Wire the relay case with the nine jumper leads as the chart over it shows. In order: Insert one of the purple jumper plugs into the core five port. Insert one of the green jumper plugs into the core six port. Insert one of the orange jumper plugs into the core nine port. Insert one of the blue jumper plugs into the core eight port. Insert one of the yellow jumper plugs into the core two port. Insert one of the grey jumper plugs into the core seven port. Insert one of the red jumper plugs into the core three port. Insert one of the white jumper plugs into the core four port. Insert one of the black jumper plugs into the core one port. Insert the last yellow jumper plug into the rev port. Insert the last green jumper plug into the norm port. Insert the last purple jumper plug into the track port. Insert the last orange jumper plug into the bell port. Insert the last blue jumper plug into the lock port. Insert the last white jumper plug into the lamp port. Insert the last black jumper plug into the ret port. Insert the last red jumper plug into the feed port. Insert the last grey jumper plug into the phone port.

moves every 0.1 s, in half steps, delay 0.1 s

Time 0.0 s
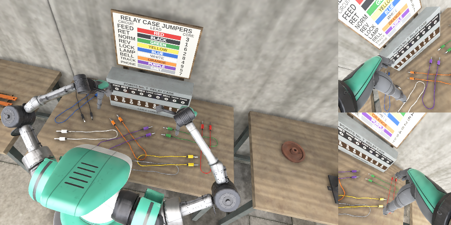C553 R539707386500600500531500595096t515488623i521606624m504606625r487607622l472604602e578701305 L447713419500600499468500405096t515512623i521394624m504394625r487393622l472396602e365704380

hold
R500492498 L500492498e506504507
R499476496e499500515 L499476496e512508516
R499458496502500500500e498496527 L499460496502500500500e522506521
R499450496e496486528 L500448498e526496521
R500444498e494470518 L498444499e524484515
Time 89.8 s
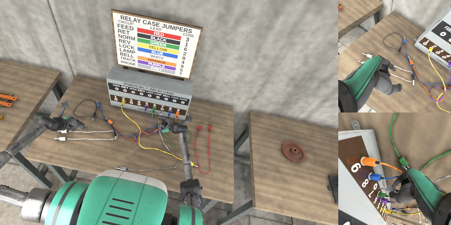C553 R520783445437511577509599493003t514533624i516558626m507545563r490543556l478541551e558758325 L415759406573568510554452430027t515483625i515424625m507457574r490460566l479461559e365698304

R500496502490502502500t502509498i501491498
Rt501507498i501492498m500499501r500500501l500500501
R500498502498500500500i501493498m500499502r500500502l500500502
Rt501506499m500499503r500499503l501499503
Rt501505499i501494498m500499504r500499503l501499503
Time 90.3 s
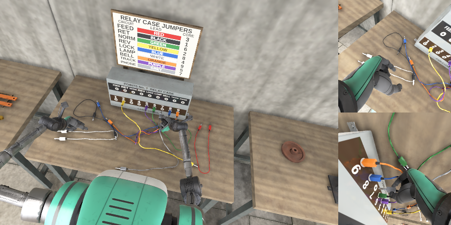C553 R520782445438515577508599487003t514533624i516559626m507544564r490543557l478541552e557755327 L415759406573568510554452430027t515483625i515424625m507457574r490460566l479461559e365698304

Ri501495498m500500504r500499503l501499503
Ri501495499m499500504r500499503
Rt502505499r500499503l500499502
Rt501504499i500495499m500500502
Rm500500502l500500502
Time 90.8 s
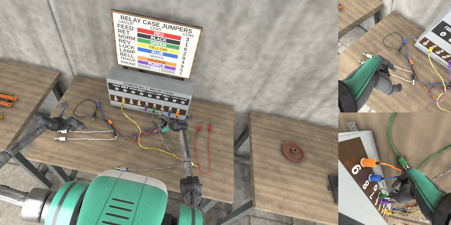C553 R520782445438515577508599487004t514533625i516559627m506544570r490541562l479540556e557755327 L415759406573568510554452430027t515483625i515424625m507457574r490460566l479461559e365698304

Rt501505499r500500501
Rt502516495i503484494
Rt504529489i506471487m500500498r500500499l500500499
Rt506541479i508461476m500500497r500500497l501500498
Ri509461476m500500497
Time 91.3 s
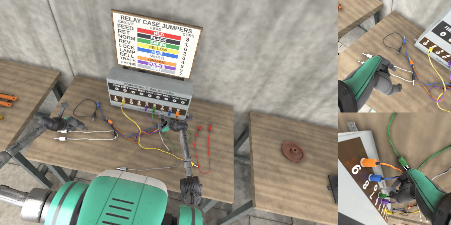C553 R520782445438515577508599487002t514534625i516557626m506544570r490541563l478540557e557755327 L415759406573568510554452430027t515483625i515424625m507457574r490460566l479461559e365698304

Rm500500497r500500497l501501498
Rt507540479m500500497r500500497l500501498
Ri509460476m500500497l500500498
Rm500500497r500501497l500500498
hold
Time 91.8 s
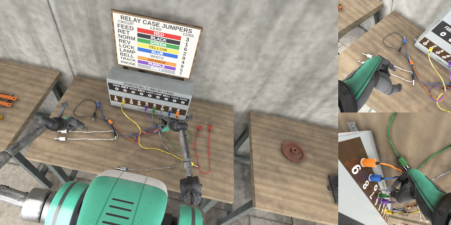C553 R520782445438515577508599487001t511535624i516557626m506544566r490541558l479540553e557755327 L415759406573568510554452430027t515483625i515424625m507457574r490460566l479461559e365698304

Rt510540479m500501498l500501498
hold
Rr499501499l500501499
R500498500496502501500
R500498500492504501500
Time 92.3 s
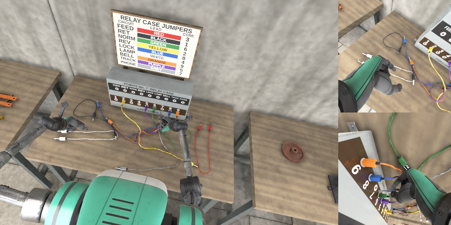C553 R520782445438515577507599487001t510535624i516557626m506545563r490542556l478541551e557755327 L415759406573568510554452430027t515483625i515424625m507457574r490460566l479461559e365698304

R500498500488506502500
R500498500486506502500
R500496500488506502500
R502498500490504502500
hold
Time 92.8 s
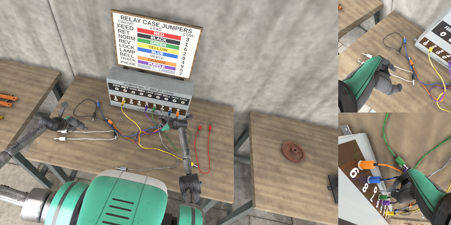C553 R521782445441522578505597476001t510535624i516557626m506545563r490542556l478542551e556752330 L415759406573568510554452430027t515483625i515424625m507457574r490460566l479461559e365698304

R502500500498502500500
R500500500
hold
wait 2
R500498500494502501500
R500498502490504502500
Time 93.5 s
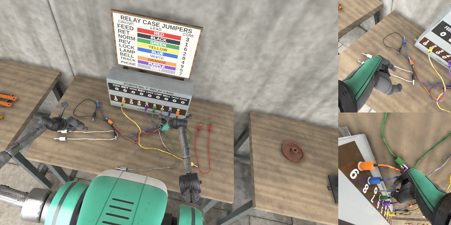C553 R521782445442523578504597475001t510535624i516557626m506545563r490542556l478542551e555752330 L415759406573568510554452430027t515483625i515424625m507457574r490460566l479461559e365698304

R502496510490504502500
R503498518494502501500
R504498524496500501500
R505500526
R503498526
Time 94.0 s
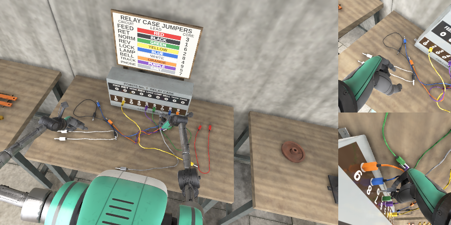C553 R521782449443527578502595468001t510535624i516557626m506545563r490542556l478542551e553745335 L415759406573568510554452430027t515483625i515424625m507457574r490460566l479461559e365698304

R504498524
R503496516
hold
hold
hold
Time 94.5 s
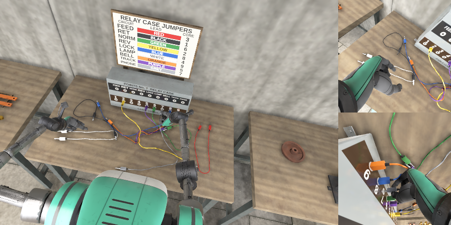C553 R522782453443528578502595468000t509536624i516558626m506545563r490542556l478542551e549735339 L415759406573568510554452430027t515483625i515424625m507457574r490460566l479461559e365698304

R501498506t511539480r500501500
R501498508t510529487i506469484m500499502r500500502l500499501
R501496506t508509497i502490495m500498507r500498506l501498505e505488503
R500496500t507494501i499506499m500499509r500498505e517510495
R501496482t507492501i499507499r500498507l501499506
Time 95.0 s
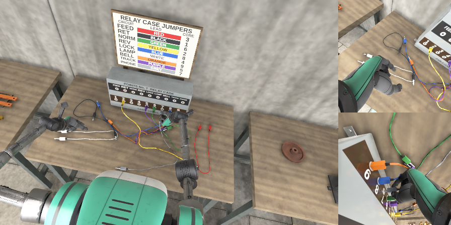C553 R522782453443528578503595468001t509536623i516559626m506543568r490541560l478540554e549734340 L415759406573568510553452430027t515483625i515424625m507457574r490460566l479461559e365698304

R499496462t507491501i499507500m500500505
R498488464t503495500i499506500m500500502r500500504l500500503
R497478482t500499500
R498480502
R501490514i500499500
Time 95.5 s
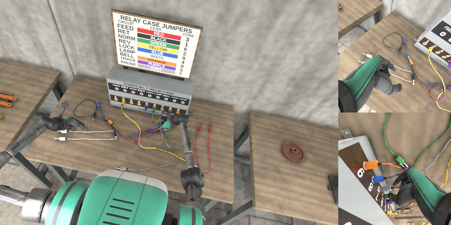C553 R522779447444528578503595468013t516527624i515568625m507544574r490540566l478539559e557745334 L415759406573568510554452430027t515483625i515424625m507457574r490460566l479461559e365698304

R502494522500500500500i500498500
R505494526i500497500
R505492528
R506490531i501494500
R503492530i501491499
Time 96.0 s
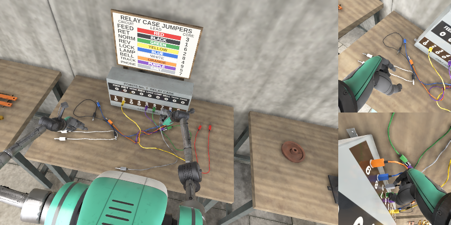C553 R522778451443529577503594467015t515528624i514573626m507544574r490540566l478539559e553737338 L415759405573568510553453430027t515483625i515424625m507457574r490460566l479461559e365698304

Ri502486499
Ri503483498
Ri503481498
Ri503479497
R502494524i504477496
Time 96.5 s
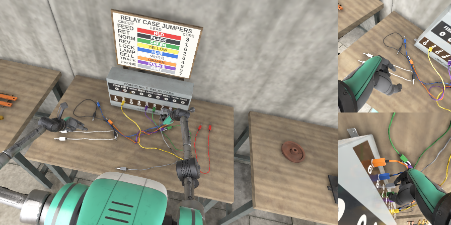C553 R523777452443530576503594465017t515528624i513576626m507544574r490540566l478539559e550731341 L415759405573568510554453430027t515483625i515424625m507457574r490460566l479461559e365698304

R502492522i504479496
R501488516i503480495
hold
R501488514i504478494
Ri504477494
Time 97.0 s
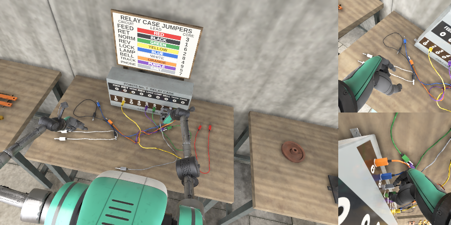C553 R523777453443530577503594466014t515528624i514570627m507544574r490540566l478539559e550730341 L415759405573568510554452430027t515483625i515424625m507457574r490460566l479461559e365698304

Ri504476493
R500488512t499498500i504478493
R505492495504500499500t500492500i504483494e532530486
R510494474500500500500t500489500i504488495e556560472
R516472454i503490495
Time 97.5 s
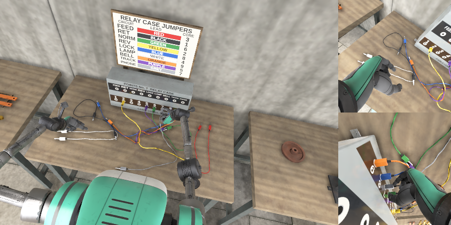C553 R524777452444530577503594466015t515524624i516564624m507544574r490540566l478539559e552732340 L415759406573567510553452430027t515483625i515424625m507457574r490460566l479461559e365698304

R524448441i499509502
R536424443499492494500t500499500i498516504
R552424448498484488500i498515504
R569446455497474482500i499510501
R584476460494470479500i499504500
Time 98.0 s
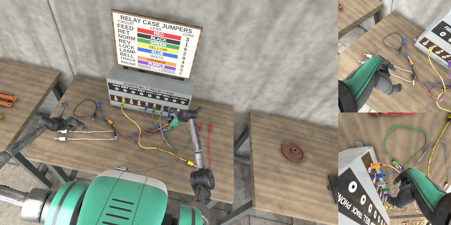C553 R533762439440534573510593465026t515517624i516573625m506544574r490540566l478539559e568742332 L415759406573568510553452430027t515483625i515424625m507457574r490460566l479461559e365698304

R593494463496466476500i499502500
R597498462496466476500
R594496461498466476500e550476483
R592496459500466476500
R590496457502466475500
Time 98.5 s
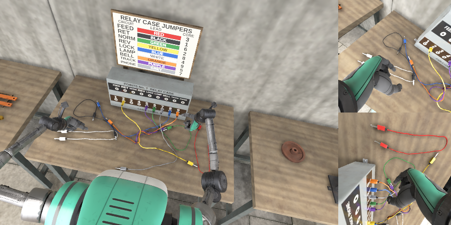C553 R556761428431549552539587470028t515518624i515577625m506544574r490540566l478539559e580737329 L415759406573568510553452430027t515483625i515424625m507457574r490460566l479461559e365698304

R588496458502468475500
R585496452504468475500
R582496447508468476500
R578498439512468476500
R576496436514470477500
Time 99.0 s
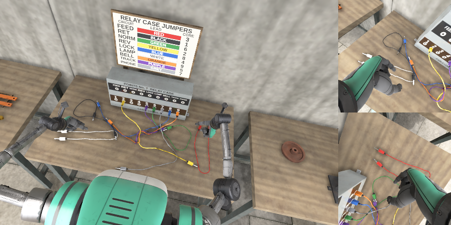C553 R578761416430563535563577489027t515518624i515577625m506544574r490540566l478539559e593735321 L415759406573568510553452430027t515483625i515424625m507457574r490460566l479461559e365698304

R570494428516470479500e564500413
R567494421519472480500
R564494413523472482500
R559496408525474483500
R549494410526476487500
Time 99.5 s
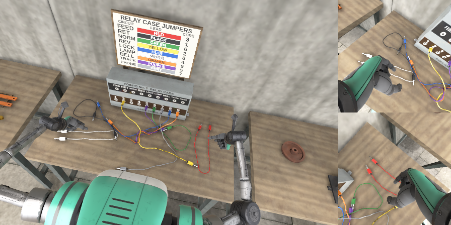C553 R595760396435570530575563519027t515518624i515577625m506544574r490540566l478539559e609735297 L415759406573568510553452430027t515483625i515424625m507457574r490460566l479461559e365698304

R541494413525480489500
R532494421523482492500
R522494431521484494500e514324400 Le500502500
R518494440518488497500
R521494458512496498500
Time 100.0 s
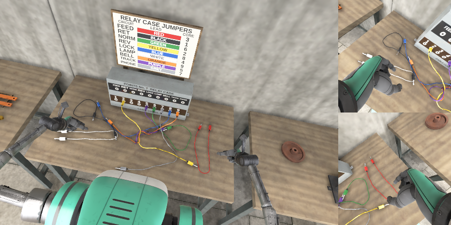C553 R603759376435568533575550543027t515518624i515576625m506544574r490540566l478539559e618710265 L415759406573568510553452430027t515483625i515424625m507457574r490460566l479461559e365698304

hold
R506500497
hold
hold
B502504500
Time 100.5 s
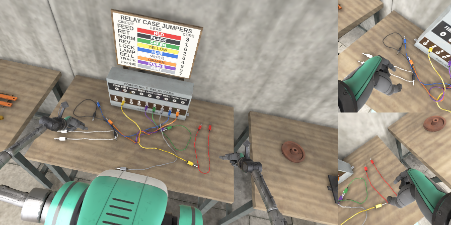C553 R606759372435568535575548546027t515518624i515576625m506544574r490540566l478539559e616695260 L415759406573568510554452430027t515483625i515424625m507457574r490460566l479461559e365698304

B506514500
B511526500
R493498505 B517537500
B521547500
B524555500
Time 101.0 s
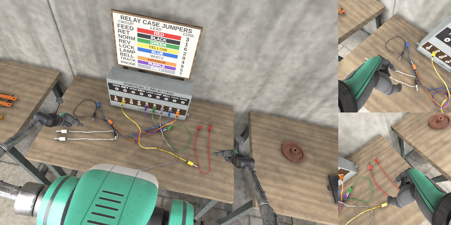C553 R596759378435567535575548546027t515518624i515576625m506544574r490540566l478539559e608695265 L405759412573568510554453430027t515483625i515424625m507457574r490460566l479461559e357698310

B526560500
B528562501
B528561501
B526559500
B524554500
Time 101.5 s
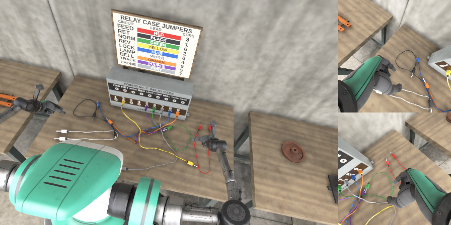C553 R567759398435568535575548546027t515518624i515576625m506544574r490540566l478539559e581695284 L376760432573568510554452430027t515483625i515424625m507457574r490460566l479461559e330698328

B521547500
B517537501
B511527500
B506515500
hold
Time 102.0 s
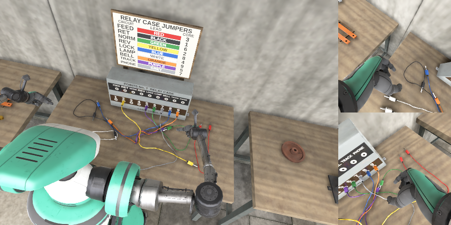C553 R548759411435568535575548546027t515518624i515576625m506544574r490540566l478539559e561695298 L358760445573567510553452431027t515483625i515424625m507457574r490460566l479461559e309698342

hold
hold
hold
hold
hold
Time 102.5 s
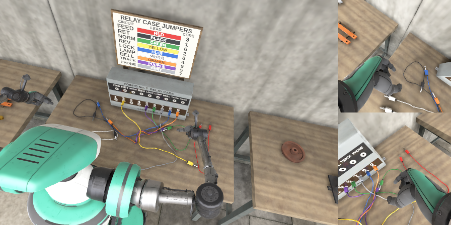C553 R549759410435567535575548546027t515518624i515576625m506544574r490540566l478539559e560695299 L358759444573568510554452430027t515483625i515424625m507457574r490460566l479461559e308698343

hold
hold
hold
R509502496503510495500
R519504495504520491500
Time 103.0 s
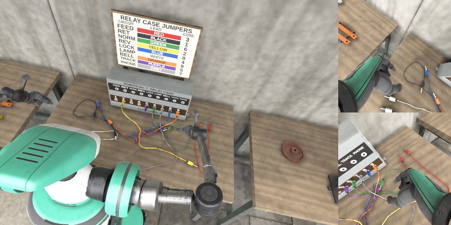C553 R549759411435568535575548546027t515518624i515576625m506544574r490540566l478539559e559695299 L358759444573568510554452430027t515483625i515424625m507457574r490460566l479461559e308698343

R530512495506528487500
R538522497506532487500
R544536498507534484500
R547544502505536485500
R550550505505536485500
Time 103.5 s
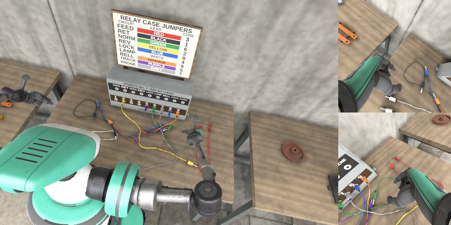C553 R559765410456572553590536526027t515518624i515577625m506544574r490540566l478539559e558690299 L358759444573568510554452430027t515483625i515424625m507457574r490460566l479461559e308698343

R553550511505536483500
R550548518503536481500
R545540526501538482500
R541534537501538482500
R539526546499538482500
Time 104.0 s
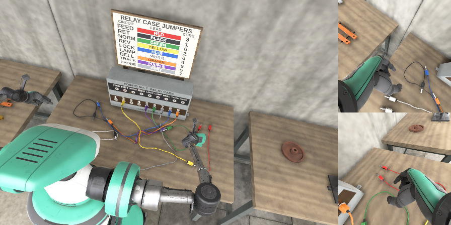C553 R572777415485575564598522497027t515518624i515577625m506544574r490540566l478539559e561709303 L358759444573568510554452430027t515483625i515424625m507457574r490460566l479461559e308698343

R535518557499536482500
R528510566497536484500
R521506573495536485500
R518506576495536485500
R514520569495530485500
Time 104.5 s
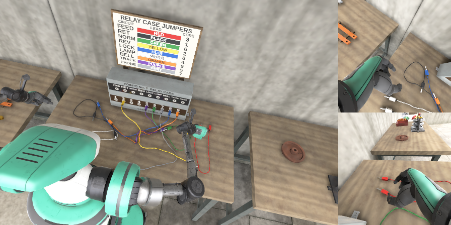C553 R581781431516577562594508467027t515518624i515577625m506544574r490540566l478539559e554741321 L358759444573568510554452430027t515483625i515424625m507457574r490460566l479461559e308698343

R510534553496524489500
R505534530497514492500
R500526512
R500514502
hold
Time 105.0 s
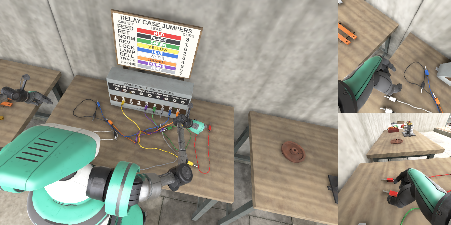C553 R584788440530576557589500454027t515518624i515577625m506544574r490540566l478539559e543749339 L358759444573568510554452430027t515483625i515424625m507457574r490460566l479461559e308698343

hold
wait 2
R503524495498498500500t500506500i500494500e502498498
R509546492498496500500t500512500i500488500e501504494
R509554494t500512500i501487500e495510497
R504546497t500511500i501487500
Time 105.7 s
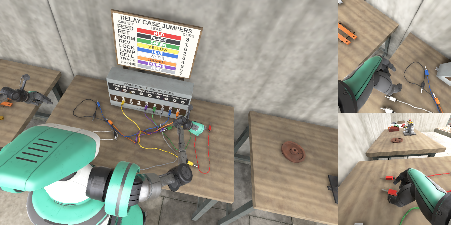C553 R585792439529577557589500455020t515523625i515571626m506544574r490540566l478539559e543749339 L358759444573568510554452430027t515483625i515424625m507457574r490460566l479461559e308698343

R500526500t500502499i500496499
Rt500508497i501491497m500500499r500500499l500500499
Rt499502500i500498500m500500501r500500501l501500500
Rt500497501i500502501
R500500500t501504499i501495498m500500499r500500499
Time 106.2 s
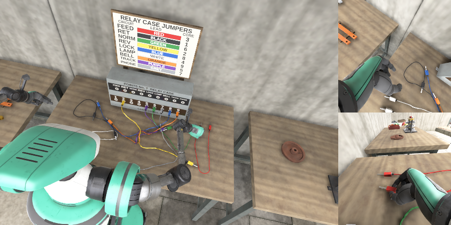C553 R585798439529577557589500455004t515533623i516560625m507544574r490540565l479539559e542751339 L358759444573568510554452430027t515483625i515424625m507457574r490460566l479461559e308698343

Rt501510496i502488495m500500497r500500497l500500497
Rt500509498i501491498
Rm500500497r500500497
Rm500500497r500500497l501501498
Rm500500497l501501498
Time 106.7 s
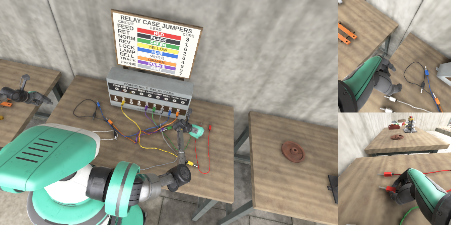C553 R585798439529577557589500455003t516533624i516558625m507544571r490540563l479539557e542751339 L358759444573568510554452430027t515483625i515424625m507457574r490460566l479461559e308698343

Rt500508498i501492497m500500497r500500497l501501498
Rt500509497m500500497l500500498
R500496500i502491497m500500497r500501497l500500498
R498472498500498502500t501510497m500500497l500500498
R493446497503498506500i502490497m500500497r500501498l500501498
R476432490506494513500t501511497r500501498
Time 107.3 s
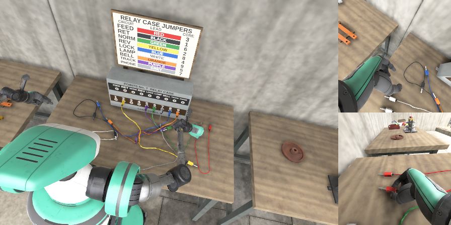C553 R585797439528577557590500456003t515533624i516558625m507544566r490541558l479541553e542750338 L358759444573568510554452430027t515483625i515424625m507457574r490460566l479461559e308698343

R454432484512490522500i501489496m500501498
R440440480513486528500t501513496i501488495r500501499l500501499e534478449
R435448479514486532500t502514496i502486495r499501499
R433454479514486534500t502517495i503484494
R431456480515484536500t502519494i503483493
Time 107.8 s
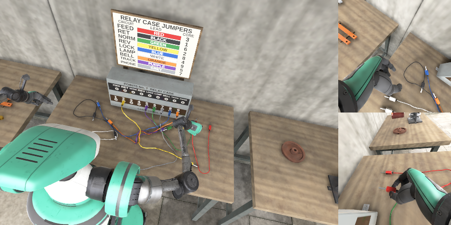C553 R571780435506574567591524465003t515533624i516558625m507545563r490542556l478542551e551745326 L358759444573568510554452430027t515483625i515424625m507457574r490460566l479461559e308698343

R431456480513484536500i503482492r500501500
R431456480513484536500i503481492
R426460483511486537500e515480469
R419464488509486537500
R408470494507486537500
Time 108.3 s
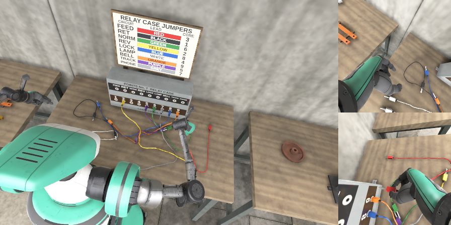C553 R554770430478565573583551479003t515534624i516558625m507545563r490543556l478542551e554741318 L358759444573568510554452430027t515483625i515424625m507457574r490460566l479461559e308698343

R400480500507488537500
R394490507506492535500
R391500513504496532500
R390508520503498528500
R390516524500500524500e467540541
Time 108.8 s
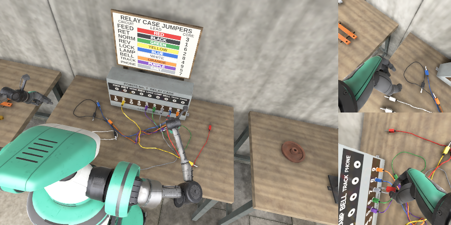C553 R528765431455550574565575489003t515534624i516558625m507545563r490543556l478542551e551746319 L358759444573568510554452430027t515483625i515424625m507457574r490460566l479461559e308698343

R393520525500500522500
R393522527500502522500
R393524527500502522500
R393522527502502520500
R393524527502504520500
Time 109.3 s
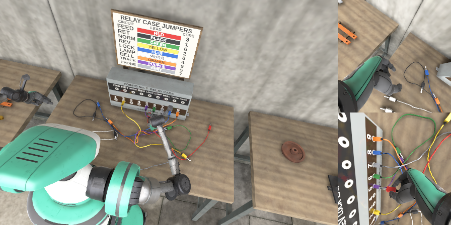C553 R500769437446540574549587488003t515534624i516558625m507545563r490543556l478542551e540757331 L358759444573568510554452430027t515483625i515424625m507457574r490460566l479461559e308698343

R393524527502504520500e423548534
R400526530500502520500e397560529
R410528532499502518500e382560521
R434534540500502514500e392544519
R461536546501502508500e424522518
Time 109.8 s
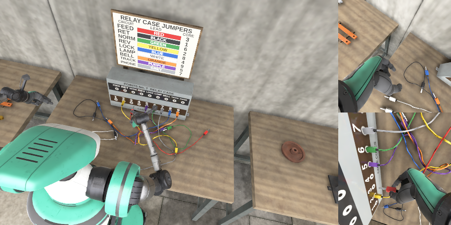C553 R474775445442530575532594488003t515534624i516558625m507545563r490543556l478542551e518770339 L358759444573568510554452430027t515483625i515424625m507457574r490460566l479461559e308698343

R486532537
R500520524
R506510511500502500500
R503502506
hold
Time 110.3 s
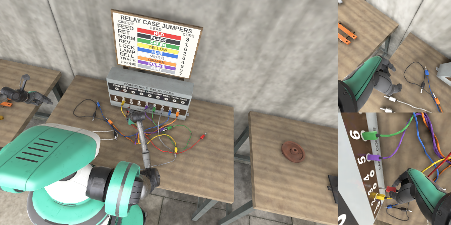C553 R469782453441528576529595488003t515534624i516558625m507545563r490543556l478542551e508772342 L358759444573568510554452430027t515483625i515424625m507457574r490460566l479461559e308698343

hold
hold
hold
R502500510500502500500
R504500522500504500500
R505500530
